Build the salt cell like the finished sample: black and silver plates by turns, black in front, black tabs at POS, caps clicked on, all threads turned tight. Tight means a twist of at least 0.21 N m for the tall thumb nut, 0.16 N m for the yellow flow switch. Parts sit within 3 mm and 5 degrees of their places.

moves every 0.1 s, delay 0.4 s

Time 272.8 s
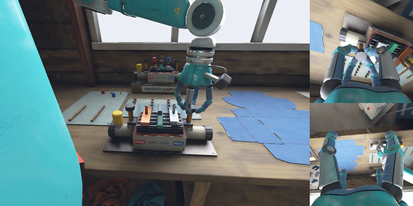C527 R561460288500600501440499580126t500427623i572500623m500572623r428500623e581439225 L525544330499600501434500425023t500518622i519500622m500482623r483500623e462471358 E553528

L501498499500539500500t500501500i501500500m500499500r499500500
L500498499500521500500t500502500i502500500m500498500r498500500
L500499499500507500500t500502500i503500500m500497500r497500500
Lt500503500i504500500m500496500r496500500
Lt500505500i504500500m500495500r494500500
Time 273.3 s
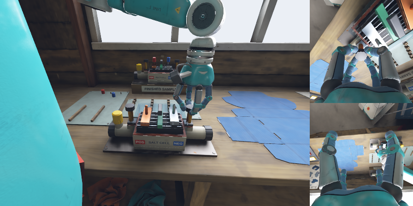C527 R561461288500600501440499580126t500427623i572500623m500572623r428500623e581439225 L525545331499600500400499509023t500519622i520500623m500482623r483500623e462470357 E553528

Lm500495500
Lr496500500
L499499499500498500500
L499499499500485500500i501500500
L499498500501470500500
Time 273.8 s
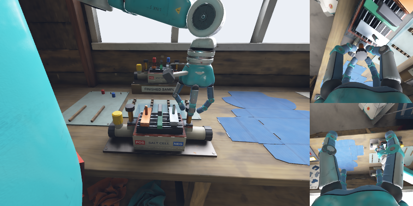C527 R562461288500600501440499580126t500427623i572500623m500572623r428500623e581440225 L526545331499600501404499528033t500523623i524500623m500477623r478500623e462470358 E553528

L499498500501456500500
L499499499501446500500
L500499499501442499500
L500498500501441499500e500500500
L499499500501441499500
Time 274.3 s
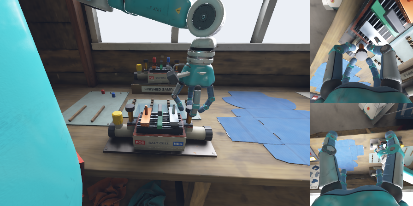C527 R562461288500600501440499580126t500427623i572500623m500572623r428500623e581439225 L526545331499600501400499505039t500526623i526500623m500474623r474500623e462471358 E553528

L499499500501441499500
L499498499501441499500
L499498499501441500500
L499499499501441500500
L500499500501441499500
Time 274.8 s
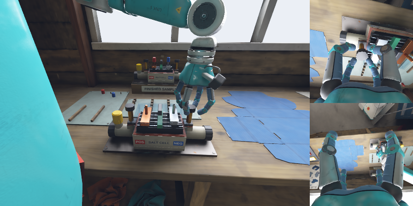C527 R562460288500600501440499580126t500427623i572500623m500572623r428500623e581439225 L526544331499600501447500415039t500526623i526500623m500474623r474500623e462471358 E553528

L500499500501441499500e500500500
L499499499501441500500
L499498499501441500500
L500498499502441499500
L499499500502441499500
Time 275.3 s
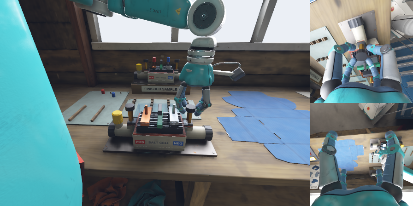C527 R561460288500600501440499580126t500427623i572500623m500572623r428500623e581439225 L526544331499600500552501415039t500526623i526500623m500474623r474500623e461474358 E553528

L499499499501441499500
L499498499501440499500
L499499499501441500500e500502500
L500499500501441500500
L500498500501441499500
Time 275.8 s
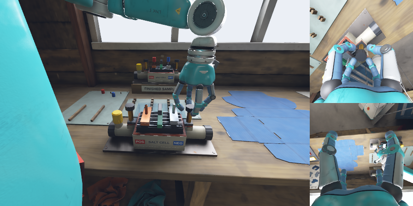C527 R562460288500600501440499580126t500427623i572500623m500572623r428500623e581439225 L526544331499600501600501508039t500526623i526500623m500474623r474500623e461475358 E553528

L499499499501440499500
L499499499501440500500
L500499499501441500500e500503500
L500499500501443499500t500497500i496500500m500504500r504500500
L499498500501451499500t500496500r505500500
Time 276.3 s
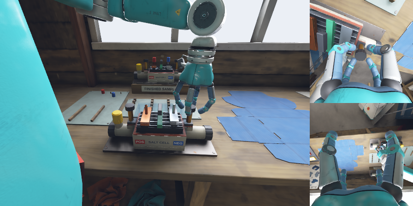C527 R561460288500600501440499580126t500427623i572500623m500572623r428500623e581439225 L526544331499600501537500593039t500526623i526500623m500474623r474500623e461477358 E553528

L499498499501462500500t500496500i496500500m500504500
L499499499500478500500t500496500i495500500m500505500r505500500
Lt500496500r505500500
Lt500496500i495500500m500505500r505500500
Lt500501500i501500500m500505500r505500500
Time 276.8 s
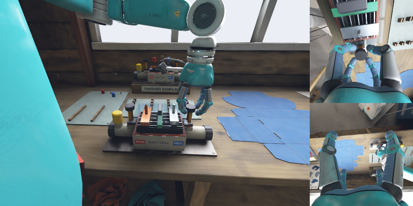C527 R562460288500600501440499580126t500427623i572500623m500572623r428500623e581439225 L526544331499600501432499573033t500523623i523500623m500477623r477500623e460479357 E553528

Lt500499499i498500499m500502499r502500499
Lt500489495i483500492m500515492r516500492
L499499500500504500500t500480489i471500483m500526483r527500482
L500498499500522500500t500481490m500526484r527500483
L500498499500541500500i473500483m500526484r527500483
L500498500499550500500t500481489i472500482m500526483r527500482e503492500
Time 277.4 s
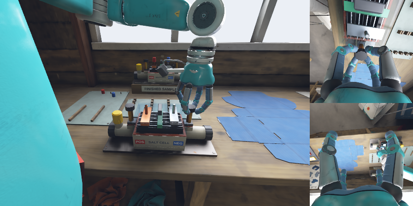C527 R562460288500600501440499580126t500427623i572500623m500572623r428500623e581439225 L526544331499600500423499564026t500520623i521500623m500481624r482500624e460479357 E553528

L499498500499551500500m500527483
L499498500500551500500t500480489i471500481m500528482r528500481
L499498500500552500500t500479488i469500479m500530480r530500479
L500498500499552501500t500478486i467500477m500531478r532500477
L500497500499553501500t500476484i465500473m500534474r534500473
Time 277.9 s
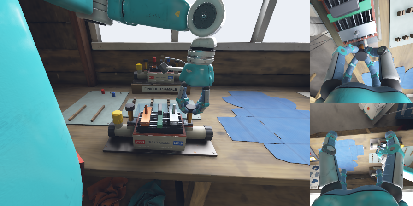C527 R562460288500600501440499580126t500427623i572500623m500572623r428500623e581439225 L526545330499600500465499594022t500518622i519500623m500483622r484500622e460478357 E553528

L500497500499552500500i465500474
L500497501499551500500r534500474
L500497501500552500500
L500497501500552500500e502493500
L500497501499552500500
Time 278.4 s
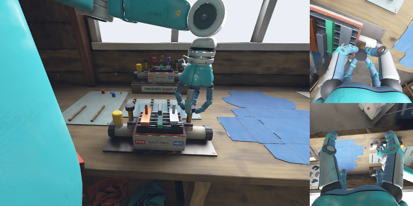C527 R562460288500600501440499580126t500427623i572500623m500572623r428500623e581439225 L526545330498600500558501582021t500517622i518500622m500483622r484500622e461477358 E553528

L500497501499552500500
L500497501499552500500
L501497501499552501500
L501497501500552501500
L501497501500550500500
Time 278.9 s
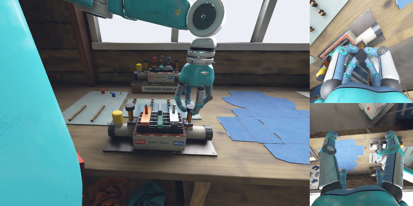C527 R562460288500600501440499580126t500427623i572500623m500572623r428500623e581439225 L525545330499600500599501489021t500517622i518500622m500483622r484500622e461474358 E553528

L501497501499542500500e501495500
L501497501499533500500
L501497500500528500500
L501497500500528500500
L501497500500528500500
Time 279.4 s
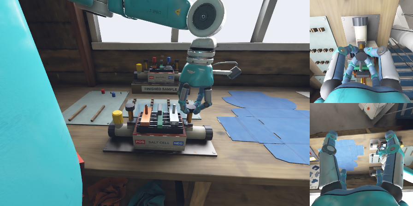C527 R561460288500600501440499580126t500427623i572500623m500572623r428500623e581439225 L525545330499600501549501413021t500517622i518500622m500483622r483500622e462473358 E553528

L501497500500528500500
L501497500500527500500
L501497500500527500500
L501497500500528500500
L501497500500528500500
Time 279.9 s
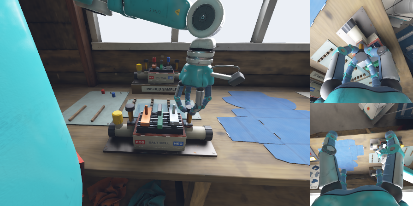C527 R561461288500600501440499580126t500427623i572500623m500572623r428500623e581439225 L525545330499600500502500400021t500517622i518500622m500483622r483500622e462473358 E553528

L501497500499528500500
L501497500499528501500e502496500
L501497500500528500500
L501497499500528500500
L501497499500527500500
